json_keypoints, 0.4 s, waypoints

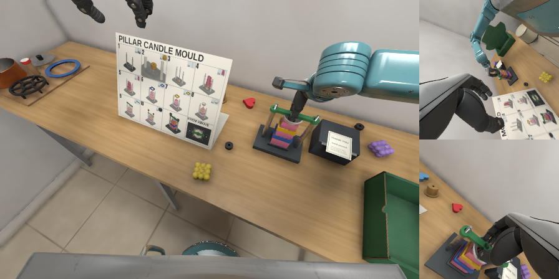R 504 -234 165, 0 1 -100, 90 -43 0, 24, tips 14 27 125, 21 65 125, 4 66 125. L 451 152 419, 46 -3 -89, 7 100 0, 54, tips 15 -12 124, 21 -81 125, 4 -82 125. Base. Head 2 54. Camera 145 2 521, 58 2 -81, 3 -100 0
{"right": {"points": [503.8, -235.3, 285.2, 483.9, -224.9, 165.3, 523.8, -244.0, 165.1], "thumb": [14.4, 26.6, 125.0], "index": [21.1, 65.3, 125.2], "middle": [3.6, 66.4, 125.4]}, "left": {"points": [396.1, 155.7, 525.8, 453.7, 188.7, 419.3, 448.4, 115.3, 419.1], "thumb": [15.3, -12.4, 124.3], "index": [20.9, -80.6, 125.1], "middle": [3.7, -81.5, 125.0]}, "base": [0.0, 0.0, 0.000], "head": [0.028, 0.951]}

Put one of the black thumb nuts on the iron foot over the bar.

{"right": {"points": [503.6, -235.4, 290.3, 483.5, -224.7, 170.3, 524.2, -244.2, 170.2], "thumb": [15.5, 27.2, 124.8], "index": [21.1, 66.1, 125.2], "middle": [3.7, 67.1, 125.4]}, "left": {"thumb": [15.3, -12.5, 124.3], "index": [20.9, -80.4, 125.2], "middle": [3.8, -81.3, 124.9]}, "base": [0.0, 0.1, 0.000]}
